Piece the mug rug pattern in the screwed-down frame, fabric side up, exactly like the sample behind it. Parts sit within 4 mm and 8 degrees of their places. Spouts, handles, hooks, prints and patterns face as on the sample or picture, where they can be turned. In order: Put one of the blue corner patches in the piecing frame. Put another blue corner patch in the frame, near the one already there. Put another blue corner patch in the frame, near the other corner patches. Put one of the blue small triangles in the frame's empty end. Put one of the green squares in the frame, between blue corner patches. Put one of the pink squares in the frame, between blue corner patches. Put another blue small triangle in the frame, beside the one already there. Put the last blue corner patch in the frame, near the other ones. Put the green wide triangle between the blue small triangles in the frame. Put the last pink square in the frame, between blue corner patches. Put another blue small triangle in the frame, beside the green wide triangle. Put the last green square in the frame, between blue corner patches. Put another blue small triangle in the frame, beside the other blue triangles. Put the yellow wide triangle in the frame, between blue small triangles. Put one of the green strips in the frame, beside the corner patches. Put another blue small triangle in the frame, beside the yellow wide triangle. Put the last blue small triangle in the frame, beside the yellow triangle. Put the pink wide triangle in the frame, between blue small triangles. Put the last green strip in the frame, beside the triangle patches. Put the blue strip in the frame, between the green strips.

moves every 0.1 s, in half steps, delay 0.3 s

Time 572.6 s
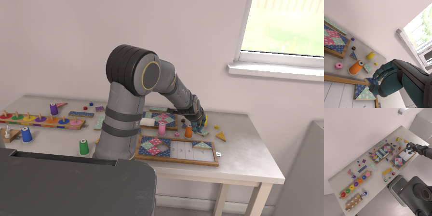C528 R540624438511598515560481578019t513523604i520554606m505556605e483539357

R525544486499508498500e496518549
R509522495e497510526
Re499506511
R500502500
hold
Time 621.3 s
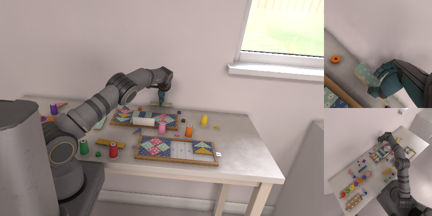C528 R502631516500600500510500600029t513518604i520559606m505559605e466576421

R518498409493546504500e472434448
R519500411493546504500
R519500411495546506500
R517498411495548506500
R516500409495548506500
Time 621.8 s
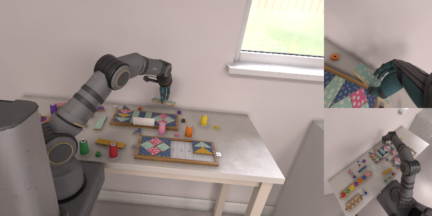C528 R505622501498600497535504594029t513518604i520559606m505559605e461558410

R516498409495548506500t499502499
R519500411495546506500
R519498411496546507500
R519500411496546507500
R519500411496546507500
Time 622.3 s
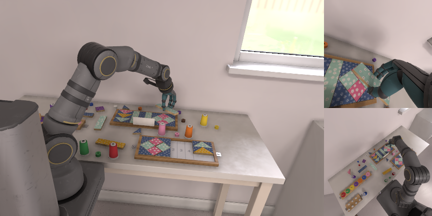C528 R509622481492600496566508575029t513518604i520559606m505559605e453548401

R519500411498546507500
R519500411498546507500
R518498409498548507500
R516500409498548507500
R516510409500548506500t501503500
